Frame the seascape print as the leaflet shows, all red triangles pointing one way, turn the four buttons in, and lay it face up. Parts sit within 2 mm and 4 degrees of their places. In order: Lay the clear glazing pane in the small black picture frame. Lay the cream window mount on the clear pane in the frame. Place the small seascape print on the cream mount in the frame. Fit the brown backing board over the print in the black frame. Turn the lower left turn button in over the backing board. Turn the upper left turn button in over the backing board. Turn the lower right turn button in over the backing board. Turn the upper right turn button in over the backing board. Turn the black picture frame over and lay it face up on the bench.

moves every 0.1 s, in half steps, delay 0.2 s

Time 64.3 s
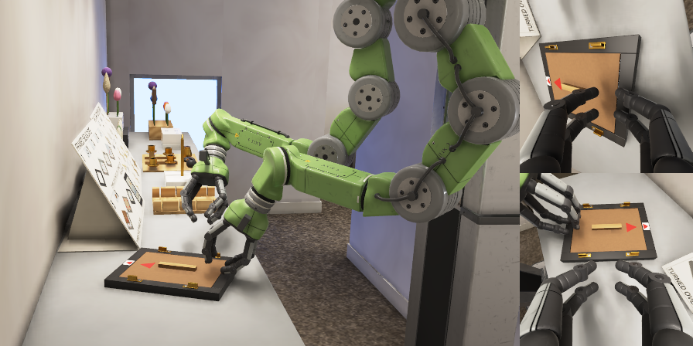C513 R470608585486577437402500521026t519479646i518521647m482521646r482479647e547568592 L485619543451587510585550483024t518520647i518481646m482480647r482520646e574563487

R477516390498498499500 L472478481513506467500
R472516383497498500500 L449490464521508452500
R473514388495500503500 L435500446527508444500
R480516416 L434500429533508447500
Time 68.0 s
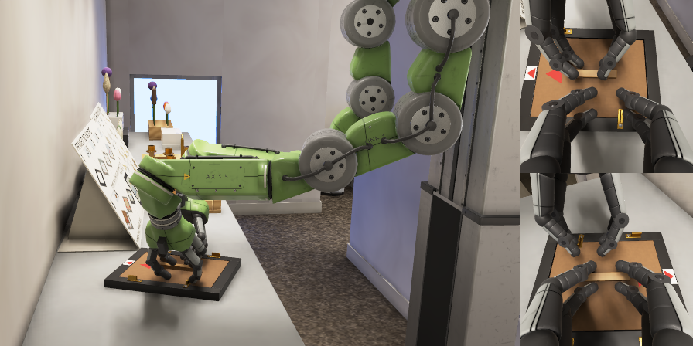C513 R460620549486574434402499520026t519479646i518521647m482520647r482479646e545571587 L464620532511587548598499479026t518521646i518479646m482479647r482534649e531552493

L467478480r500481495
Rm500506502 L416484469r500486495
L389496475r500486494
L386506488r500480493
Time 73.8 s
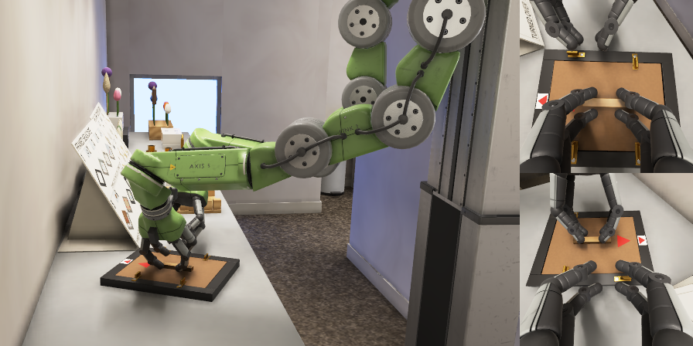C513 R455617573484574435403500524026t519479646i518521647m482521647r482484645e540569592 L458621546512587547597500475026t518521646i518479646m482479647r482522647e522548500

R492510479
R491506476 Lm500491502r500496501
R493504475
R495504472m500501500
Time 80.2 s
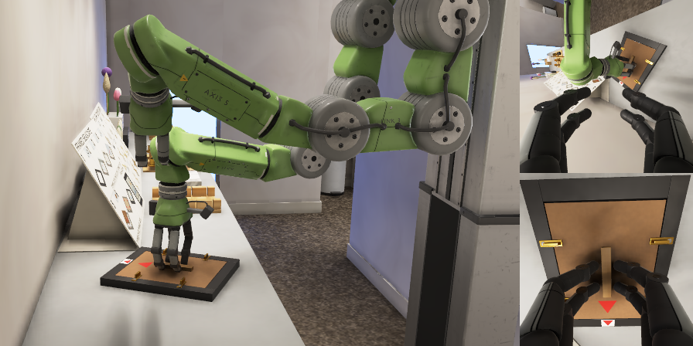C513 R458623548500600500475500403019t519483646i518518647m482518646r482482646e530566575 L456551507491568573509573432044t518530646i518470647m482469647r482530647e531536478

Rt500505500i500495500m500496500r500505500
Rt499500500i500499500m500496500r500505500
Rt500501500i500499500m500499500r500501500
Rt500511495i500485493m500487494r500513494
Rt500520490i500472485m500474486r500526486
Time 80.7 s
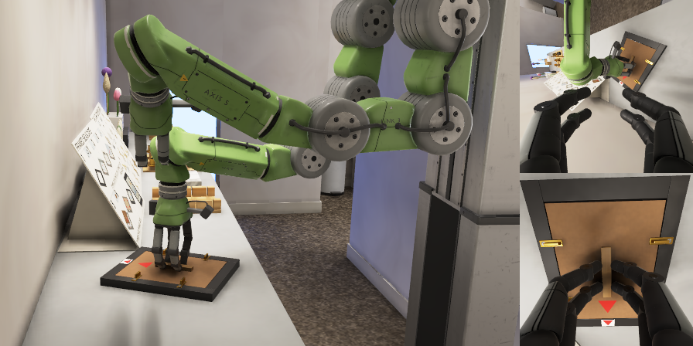C513 R458623548500600500475500403012t518487647i518515647m482514647r482487647e530566575 L456551507491568573509573432044t518530646i518470647m482469647r482530647e531536478

Rt500526485i500464478m500465479r500535478
Rt500525486m500466480r500533479
Rt500524487r500533480
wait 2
R502482501
R502464501499500502500
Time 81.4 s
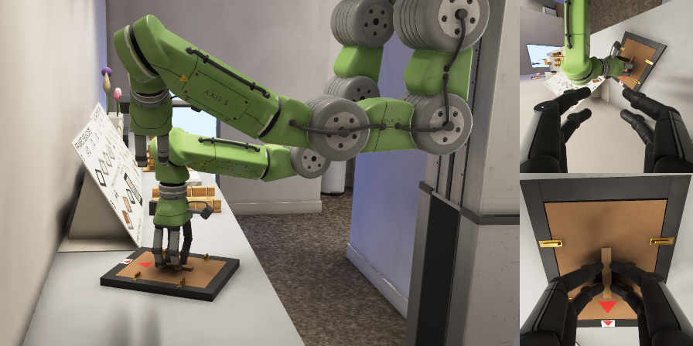C513 R458623548500600500475500403007t518489646i518513646m482512645r482489646e530566575 L456551507491568573509573432044t518530646i518470647m482469647r482530647e531536478

R500452500494498500500
R497442497487494499500 L504498501
R492430493476488500500
R488420487465484501500
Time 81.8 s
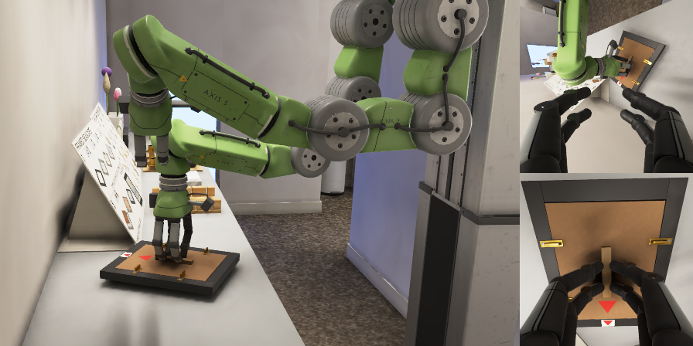C513 R458618548500600498476498403000t518494644i518509645m482509644r482491645e530565575 L455551507491568573509573432044t518530646i518470647m482469647r482530647e531536478

R485416484459480501500
R485416487456478502500
R485416490456478502500
R487414491456480504500
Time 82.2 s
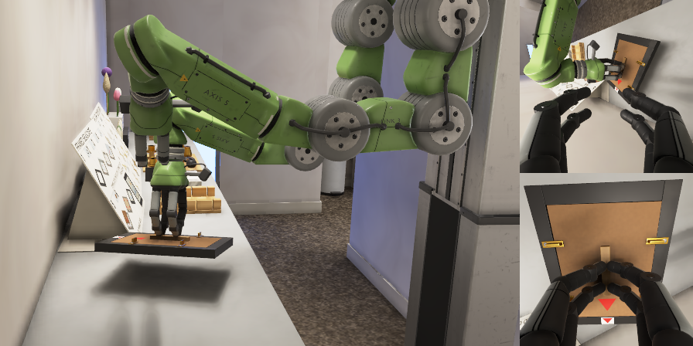C513 R456602545501597475487476404000t518493644i518508645m482509645r482491645e527562578 L456551507491568573509573433044t518530646i518470647m482469647r482530647e532536478

R490410494456482504500
R490414496459482504500
R491430498468486504500
R496450499476490503500e481490510
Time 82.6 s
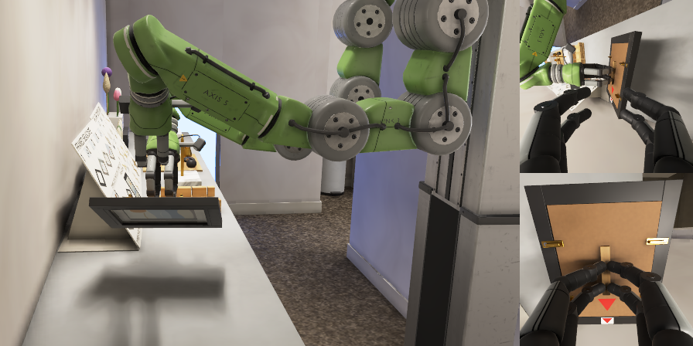C513 R453584542505584446501446416000t518493644i518508645m482509645r482491645e522556582 L455551507491568573509573432044t518530646i518470647m482469647r482530647e531536478

R498472499
R501490498i500470481m500471482
hold
hold
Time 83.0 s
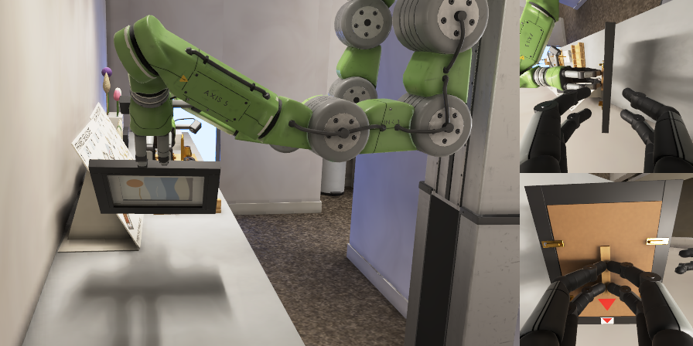C513 R451573541509574433509432427000t518493644i518508645m482508645r482491645e519554585 L456551507491568573509573432044t518530646i518470647m482469647r482530647e531536478

R504496501497500500500
hold
hold
L501516517500502503500
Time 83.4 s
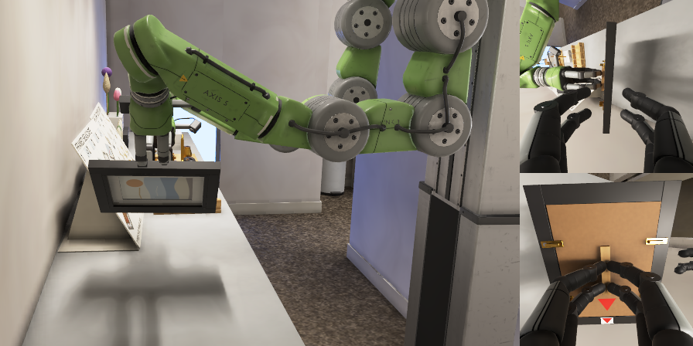C513 R451573541509573432509432427000t518493644i518508645m482508645r482491645e519554585 L456551507491568573509573432044t518530646i518470647m482469647r482530647e531536478

L499536534
L500544543
L500542543502500501500
L498536538
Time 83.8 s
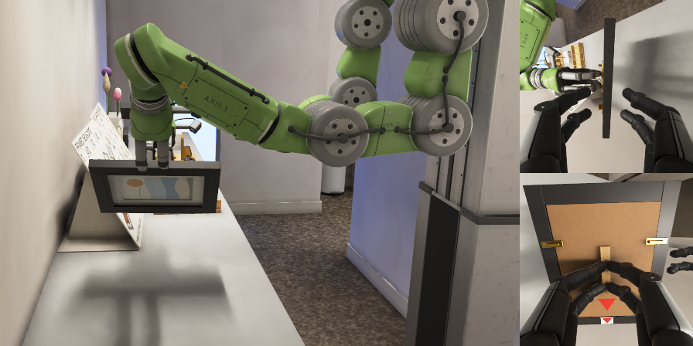C513 R452573541509573432509432428000t518493644i518508645m482508645r482491645e519554585 L455555510491568573508573432044t518530646i518470647m482469647r482530647e532539480

L499528531
L501514517
hold
L503498500
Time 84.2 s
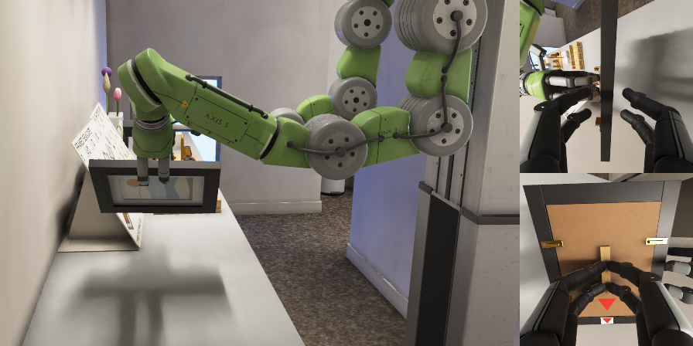C513 R451573541509573432509432428000t518493644i518508645m482508645r482491645e519554585 L454563519491568573507574433044t518530646i518470647m482469647r482530647e533544483

Lt500498500i500503500m500503500r500497500
Lt500495500i500505500m500505500r500495500
Li500505500m500505500r500495500
Lt500495500i500505500m500505500r500495500
Lt500495500i500505500m500505500r500495500
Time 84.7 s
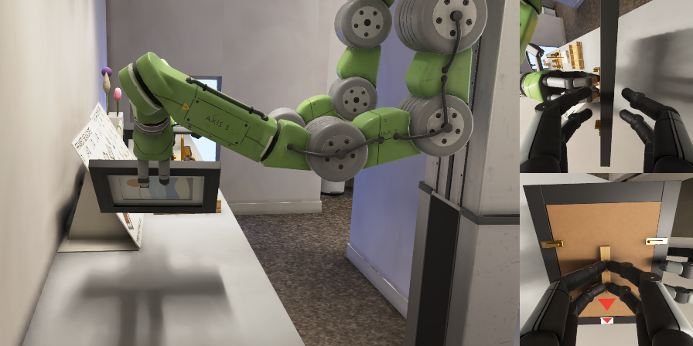C513 R452573541509573432509432428000t518493644i518508645m482508645r482491645e519554585 L454564519491567573507574433040t518528646i518472647m482472647r482528647e533545483

Lt500495500i500505500m500505500r500495500
Lt500495500i500505500m500505500r500495500
Lt500496500i500505500m500505500r500495500
Lt500496500i500505500m500505500r500495500
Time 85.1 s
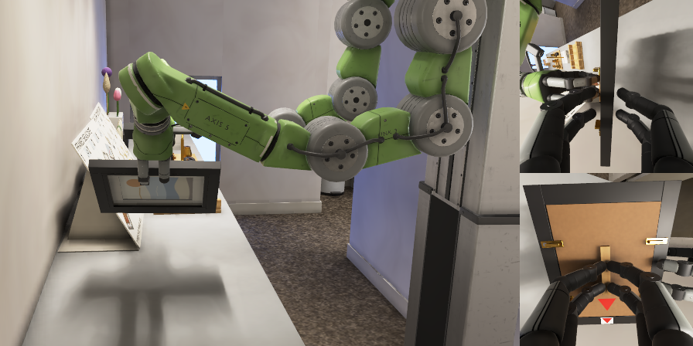C513 R451573541509573432509432428000t518493644i518508645m482508645r482491645e519554585 L454564519491567573507574433027t518521646i518478647m482478647r482522647e533545483

Lt500496500i500505500m500505500r500495500
Lt500496500i500505500m500505500r500495500
Lt500498500i500505500m500505500r500495500
Lt500496498i500507497m500507497r500493497
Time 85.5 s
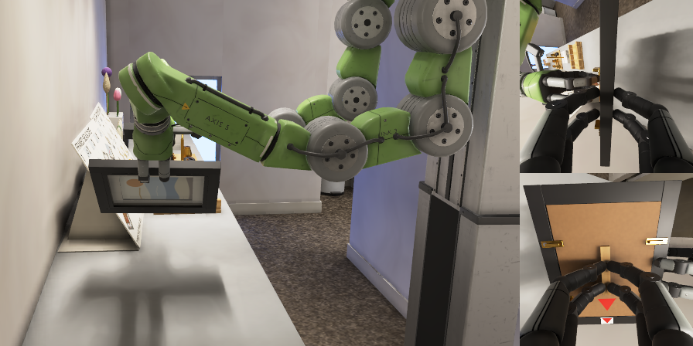C513 R451573541509573432509432428000t518493644i518508645m482508645r482491645e519554585 L454564519491567573507574433017t518516646i518484647m482483647r482517647e533545483

Lt500486493i500520490m500520490r500479490
Lt500477488i500532482m500532482r500467481
Lt500475487i500535479m500534479r500465478
Li500534480m500534480r500465480
Lt500477488r500466480
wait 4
L503496497
hold
hold
R502500501t500519488i500471481r500531480
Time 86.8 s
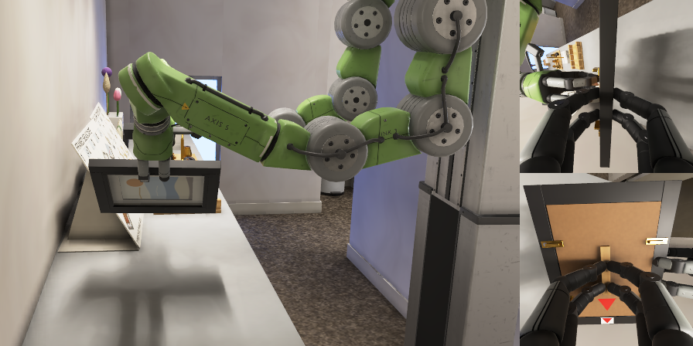C513 R451573541509573432509431428000t518493644i518508645m482508645r482491645e519554585 L454564519491567573507574433011t518514645i518486646m482486646r482514646e533545483

Rt500511493i500480488m500481488r500522487
Rt500496500i500499498m500499498r500503497
R504496501502500501500t500485502i500513502m500513502r500488501
Rt500483502i500516502m500516502r500486501
R503498500t500488502r500486502
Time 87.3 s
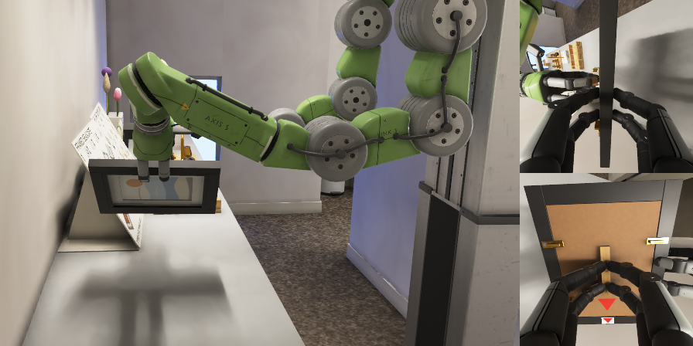C513 R451573540509573432509431428000t518493644i518508645m482508644r482490645e519554585 L454564519491567573507574433011t518514645i518486646m482486646r482514646e533545483

Rt500496501i500506501m500506501r500494501 Li500536477m500536478r500468482
hold
hold
hold
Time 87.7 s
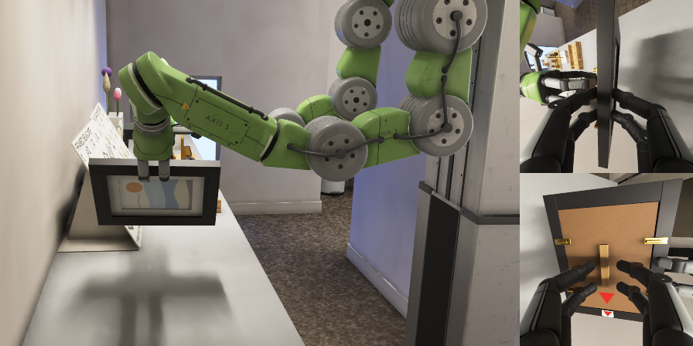C513 R451573541508573432509432427030t518477647i518523647m482523646r482477646e519554585 L454564519491568573507573432011t518512645i518485647m482485647r482513645e533545483

R503496503
R502482515
R499466531498502499500
R497452546491506498500
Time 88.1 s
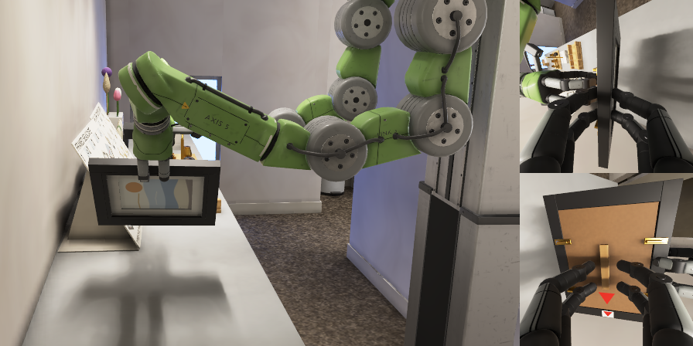C513 R451573541508573432509432427030t518477647i518523647m482523647r482477647e519554585 L454564519491568573507573432011t518512645i518485647m482485647r482513645e533545483

R497442556483510495500 L504496501501498498500
R497436561471518491500 L504500501502492491500
R497436564464524487500 L503504503505482483500t500479490i500537477m500536477r500469483
R499438562461524487500 L503504503504472471500
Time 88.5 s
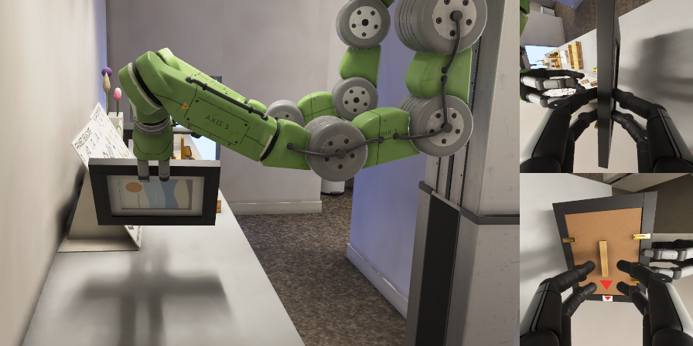C513 R450563550507568427505427432030t518477647i518523647m482523647r482477647e518549589 L454564519491568573508573432011t518512645i518485647m482485647r482513645e533545483

R497442556464524490500 L504504498504462459500
R499456541473518492500 L505504497504452450500
R502472525481512494500e502506515 L505502494505446446500
R501486511e498508509 L505500494505444443500
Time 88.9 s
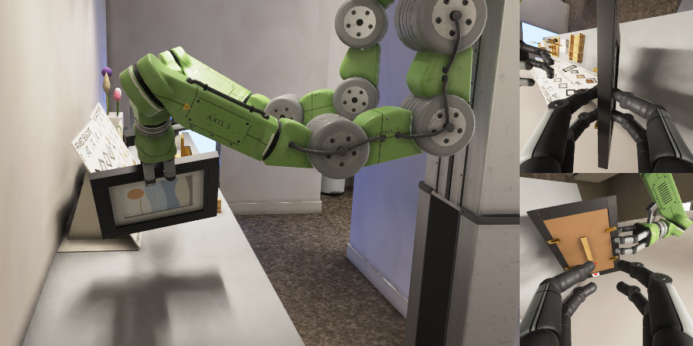C513 R449550563497546411487412455030t518477647i518523647m482523647r482477647e521546598 L454565520491569572537569438011t518513645i518485647m482485647r482513645e534544483

L505502494505444443500
L504502498506444444500
R504498498 L504502501508444446500
L505504504508444446500
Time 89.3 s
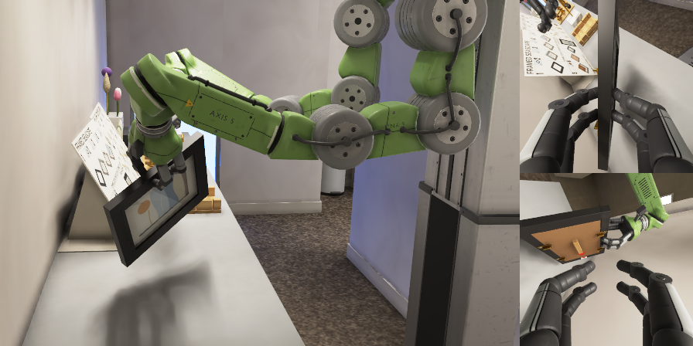C513 R448546566493539408482409463030t518477647i518523647m482523647r482477647e521547600 L455567519491571570583544465011t518513645i518486647m482486646r482513645e535540484

L502504507508444446500
L501504511508444446500
L501506514511444445500
L501510517512442444500t500477488m500534479
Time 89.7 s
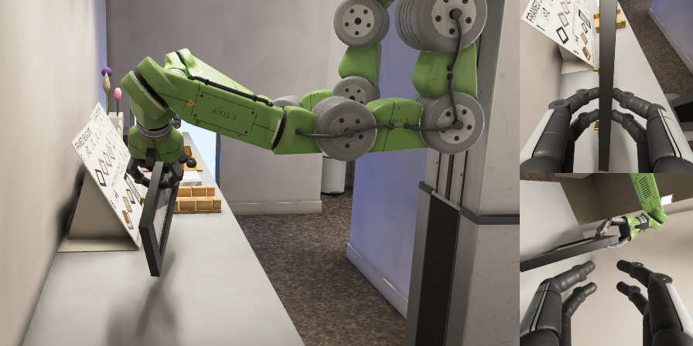C513 R448546566493539408482409463030t518477647i518523647m482523647r482477647e521547600 L455568520491572569600506506011t518514646i518486647m482486646r482513645e536536484

L500512521513442445500e499498504
L499514526513444445500e499502504
L498518530516446445500i500534478m500533481r500466481
L496524531516446445500
